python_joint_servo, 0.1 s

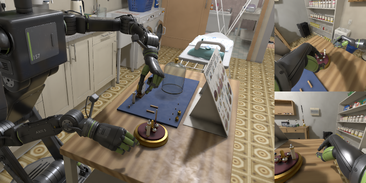R joints 13 13 -15 105 4 -38 51, 589 -128 77, 58 50 -64, 82 -35 46, 0, tips 15 37 124, 16 57 126, 6 44 75, -10 40 66, -21 39 59. L joints 88 47 -91 96 102 -39 26, 532 78 177, -19 -50 -84, -90 44 -6, 13, tips 15 -27 124, 15 -66 125, 6 -43 72, -10 -40 66, -21 -38 59. Torso joints 437. Base. Camera 814 -677 596, -34 81 -47, 91 41 6
right.servo_j([0.220, 0.229, -0.260, 1.838, 0.077, -0.666, 0.895])
right.gripper.move(0.000)
right.move_thumb(0.015, 0.037, 0.124)
right.move_index(0.016, 0.057, 0.126)
right.move_middle(0.006, 0.044, 0.075)
right.move_ring(-0.010, 0.040, 0.066)
right.move_little(-0.021, 0.039, 0.059)
left.servo_j([1.540, 0.825, -1.584, 1.671, 1.787, -0.678, 0.446])
left.gripper.move(0.013)
left.move_thumb(0.015, -0.027, 0.124)
left.move_index(0.015, -0.066, 0.125)
left.move_middle(0.006, -0.043, 0.072)
left.move_ring(-0.010, -0.040, 0.066)
left.move_little(-0.021, -0.038, 0.059)
torso.move(0.437)
base.move(0.000, 0.000, 0.000)

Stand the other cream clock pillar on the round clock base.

right.servo_j([0.220, 0.228, -0.259, 1.835, 0.075, -0.663, 0.895])
right.move_ring(-0.010, 0.041, 0.066)
left.servo_j([1.505, 0.959, -1.557, 1.738, 1.921, -0.730, 0.250])
left.move_middle(0.006, -0.043, 0.073)
left.move_ring(-0.010, -0.040, 0.065)
left.move_little(-0.021, -0.039, 0.059)
torso.move(0.438)
